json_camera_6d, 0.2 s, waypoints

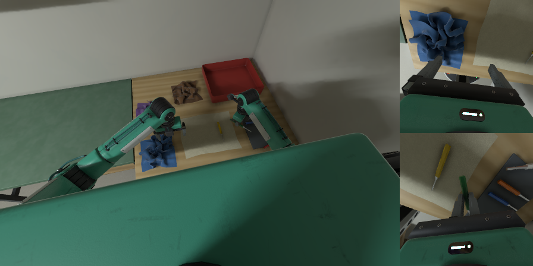R 212 -57 876, 0 46 89, 60 -71 36, 12. L -136 12 762, 0 47 88, 98 -19 10, 110. Base. Head -12 62. Camera 832, 0 -46 -89
{"right": {"position": [0.212, -0.057, 0.876], "rotation": [-0.796, -0.537, 0.277, 0.605, -0.709, 0.363], "gripper": 0.012}, "left": {"position": [-0.136, 0.012, 0.762], "rotation": [-0.214, -0.862, 0.460, 0.977, -0.189, 0.101], "gripper": 0.110}, "base": [0.000, 0.000, 0.000], "head": [-0.215, 1.089]}

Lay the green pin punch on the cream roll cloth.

{"right": {"position": [0.189, -0.055, 0.878], "rotation": [-0.686, -0.647, 0.334, 0.728, -0.610, 0.313], "gripper": 0.009}, "left": {"position": [-0.136, 0.012, 0.762], "rotation": [-0.214, -0.862, 0.460, 0.977, -0.189, 0.101], "gripper": 0.110}, "base": [0.000, 0.000, 0.000], "head": [-0.215, 1.089]}
